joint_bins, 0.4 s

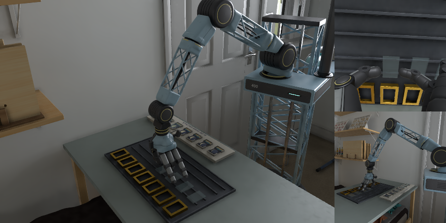R joints 17 54 0 93 0 32 -91, 743 -204 30, 0 0 -100, 28 96 0, 42, tips 0 -34 158, 30 124 157, 0 32 160, -30 123 159. Torso joints 577. Base. Camera 1634 594 882, -68 -59 -43, -64 77 -3

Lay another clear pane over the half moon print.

128 131 128 127 128 126 128 72 128 128 128 128 128 128 128 128 128 128 128 128 128 128 128 128
